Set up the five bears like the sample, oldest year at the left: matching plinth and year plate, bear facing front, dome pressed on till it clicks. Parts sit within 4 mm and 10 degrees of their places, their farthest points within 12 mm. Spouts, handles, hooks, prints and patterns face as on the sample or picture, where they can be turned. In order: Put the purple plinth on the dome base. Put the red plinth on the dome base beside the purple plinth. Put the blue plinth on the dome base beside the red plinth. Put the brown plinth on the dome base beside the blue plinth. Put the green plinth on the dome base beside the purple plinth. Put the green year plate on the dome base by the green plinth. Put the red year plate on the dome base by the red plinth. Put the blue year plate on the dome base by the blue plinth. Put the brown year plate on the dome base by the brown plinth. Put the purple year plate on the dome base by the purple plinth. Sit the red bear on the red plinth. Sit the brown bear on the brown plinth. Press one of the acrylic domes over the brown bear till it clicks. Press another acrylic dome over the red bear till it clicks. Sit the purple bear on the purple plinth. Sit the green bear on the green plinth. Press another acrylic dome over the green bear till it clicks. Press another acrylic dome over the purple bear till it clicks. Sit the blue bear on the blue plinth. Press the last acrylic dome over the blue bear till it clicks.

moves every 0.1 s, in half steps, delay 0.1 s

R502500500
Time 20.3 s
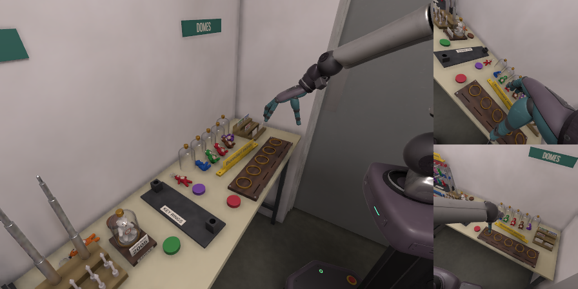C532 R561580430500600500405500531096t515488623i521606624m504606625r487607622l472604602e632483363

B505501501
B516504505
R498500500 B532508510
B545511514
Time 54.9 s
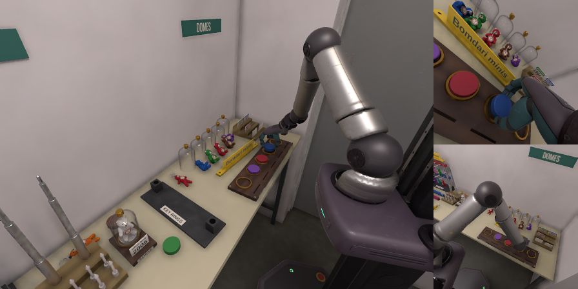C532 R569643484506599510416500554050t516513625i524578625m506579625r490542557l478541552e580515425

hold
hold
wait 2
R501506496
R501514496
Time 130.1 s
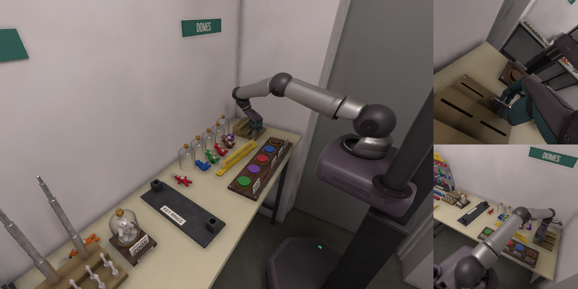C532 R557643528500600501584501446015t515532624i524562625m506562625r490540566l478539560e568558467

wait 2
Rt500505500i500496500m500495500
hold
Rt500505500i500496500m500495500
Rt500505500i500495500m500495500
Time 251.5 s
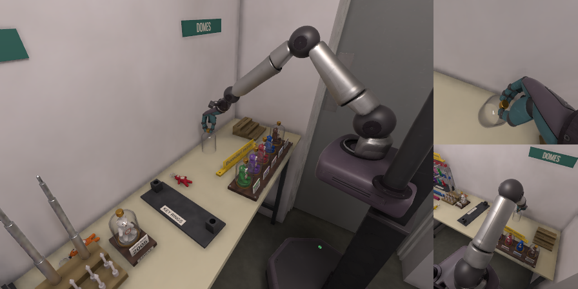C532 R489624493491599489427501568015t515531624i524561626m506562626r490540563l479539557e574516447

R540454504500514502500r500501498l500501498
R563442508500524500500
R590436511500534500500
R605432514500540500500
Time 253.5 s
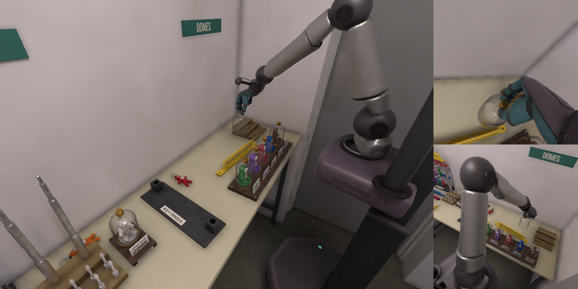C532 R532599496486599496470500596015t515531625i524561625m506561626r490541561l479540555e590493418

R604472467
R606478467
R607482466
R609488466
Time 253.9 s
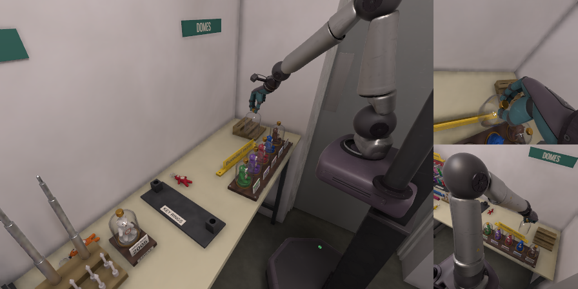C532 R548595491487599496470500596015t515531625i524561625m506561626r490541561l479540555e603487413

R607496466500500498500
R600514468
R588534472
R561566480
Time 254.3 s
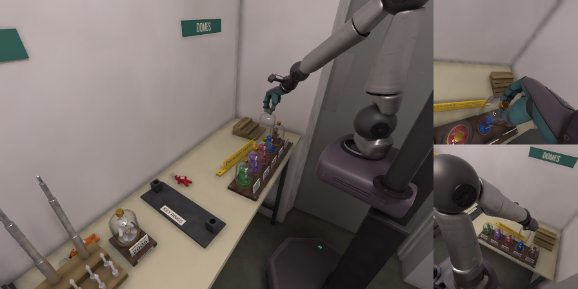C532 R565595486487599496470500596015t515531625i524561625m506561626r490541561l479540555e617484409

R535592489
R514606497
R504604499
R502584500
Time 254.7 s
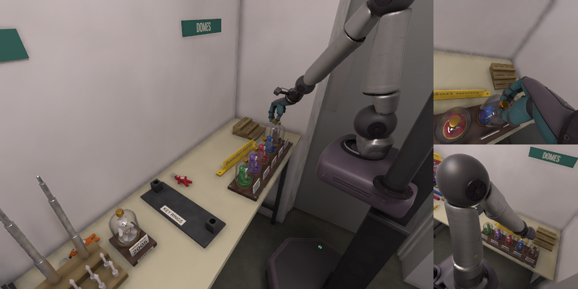C532 R570609484488599496470500596015t515531625i524561625m506561626r490541561l479540555e612485414

R504560497e433526540
R504542499
R504536499
R504536499
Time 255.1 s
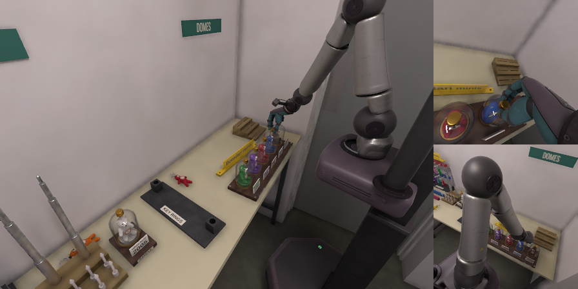C532 R570619484488599496470501596015t515531625i524561625m506561626r490541561l479540555e600489422

R504534499
R505532497
hold
hold
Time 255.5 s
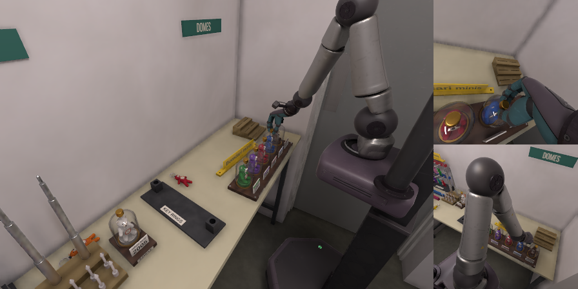C532 R570621484487599497470499595016t516529625i523560625m506560624r490541561l479540555e596491424

hold
R504520497
R504512497
R504502497
R505492497
R505484497
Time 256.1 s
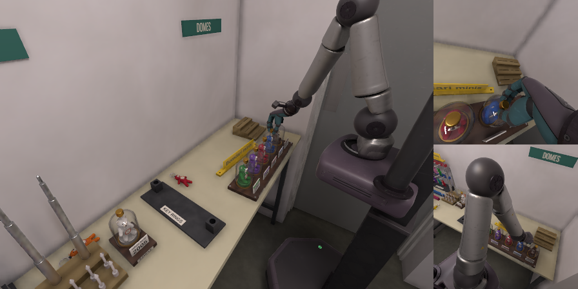C532 R570621484488599496470500595016t516529625i523560625m506560624r490541561l479540555e597491424

R504480497
R504480499
hold
Rt500505499i500496499m500496498r500500499
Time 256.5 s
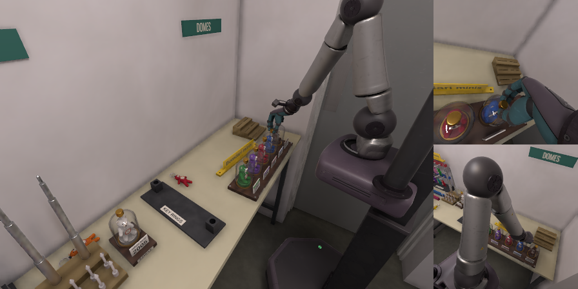C532 R570619484488599496470501596015t516531625i524561626m506561626r490541561l479540555e599490422

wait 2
Rt500504499i499497499m500498499
Rt500502500i500499500m500499500
Rt500499500i500501500m500501500
Rt500497500i500504500m500504500
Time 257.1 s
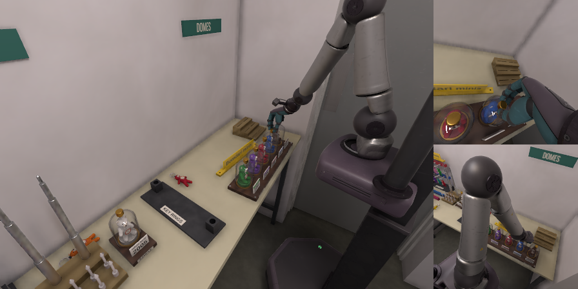C532 R570618484488599496470501596015t516530625i524561626m506560625r490541560l479540555e600489422

Rt500495500i500506500m500506500
Rt500493500i500508500m500508500r500500502l500500502
Rt500496499i500505500r500499503
Rt500499499
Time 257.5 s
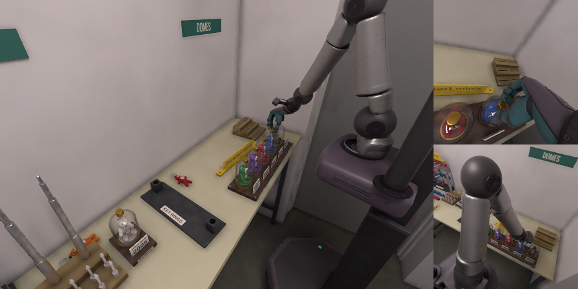C532 R570618484488599496470501596026t515525625i524567626m506566625r490541561l479540555e600489421

Ri499500500r500500502l500500502
Rr500500502
R502496500r500500502
R502480500r500500502
R498460502l500499501
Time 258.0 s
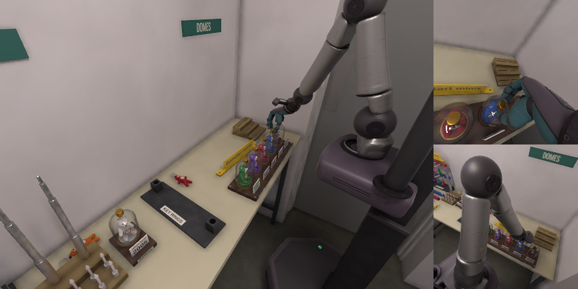C532 R570618484488599496470501596030t515524624i523569626m506570625r490540565l478540558e600489421

R480434514
R457416529
R433410544l501500501
R421416553
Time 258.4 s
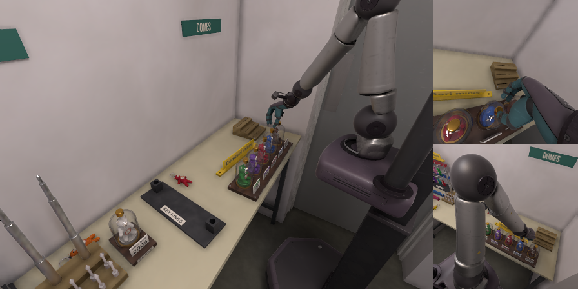C532 R568609486488599496471500596030t515524624i523569626m506570625r490540566l478539559e607486417

R426438547
R442462538
R466482523
hold
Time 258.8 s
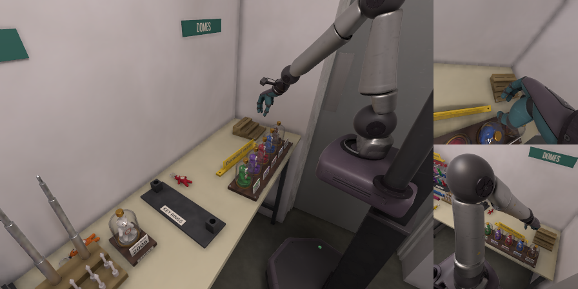C532 R555598494488599495471501596030t515524624i523569626m506570625r490540566l479539560e607486417

hold
hold
hold
R502500500
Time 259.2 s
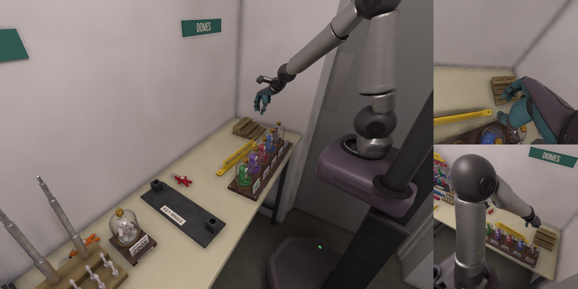C532 R554598495488599496470501596030t515524624i523569626m506570625r490540566l479539560e606486418

hold
hold
hold
hold
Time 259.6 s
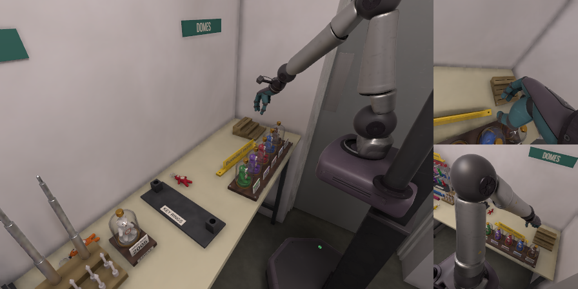C532 R553598495488599496470501596030t515524624i523569626m506570625r490540566l479539560e606486418

hold
hold
hold
hold
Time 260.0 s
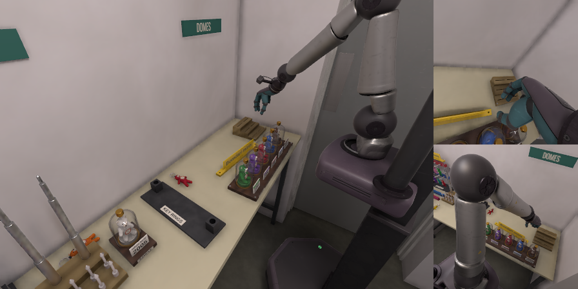C532 R553598495488599496470501596030t515524624i523569626m506570625r490540566l479539560e606486418

done
